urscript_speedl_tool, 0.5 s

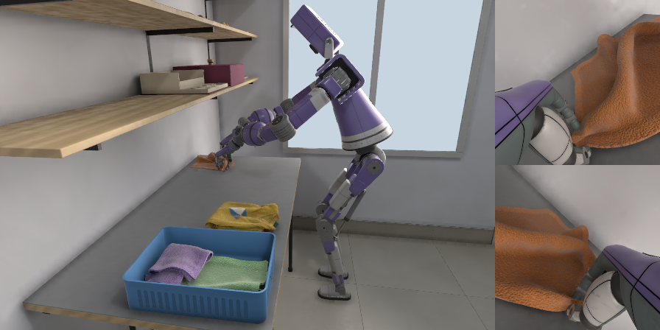R -146 554 1836, -8 100 -1, -99 -8 -9, 0, tips 16 37 123, 16 56 124, 7 45 63, -10 43 55. L -148 553 1613, -7 100 2, 98 8 -18, 13, tips 16 -29 123, 15 -69 124, 7 -44 71, -10 -40 63. Base. Camera 569, -1 32 95, 100 3 0

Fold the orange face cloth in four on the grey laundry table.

speedl(in_tool([0.000, 0.000, 0.000, 0.00, 0.00, 0.00]), a=5) # right
rq_move(255) # right
set_thumb([0.000, 0.000, 0.000]) # right
set_index([0.000, 0.000, 0.000]) # right
set_middle([0.000, 0.000, 0.000]) # right
set_ring([0.000, 0.000, 0.000]) # right
speedl(in_tool([0.000, -0.007, 0.000, 0.00, 0.00, 0.00]), a=5) # left
rq_move(255) # left
set_thumb([0.000, -0.010, 0.000]) # left
set_index([-0.001, 0.009, -0.001]) # left
set_middle([0.000, 0.000, -0.010]) # left
set_ring([0.000, 0.000, -0.009]) # left
set_base([0.000, 0.000, 0.000])
